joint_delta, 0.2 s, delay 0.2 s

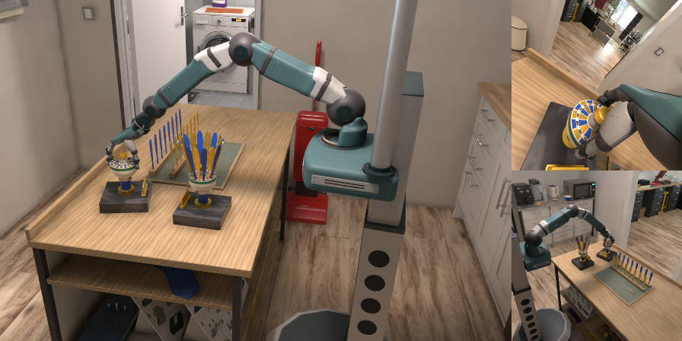R joints -4 58 73 11 8, 773 67 148, 0 8 -100, 100 -4 0, 83, tips 15 -3 125, 24 95 125, 6 95 125. Torso joints 730. Base. Camera -47 1398 882, 23 -86 -45, -96 -27 3

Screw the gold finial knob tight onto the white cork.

R495503491508392484t500529500i499487501m500486499 B500500500
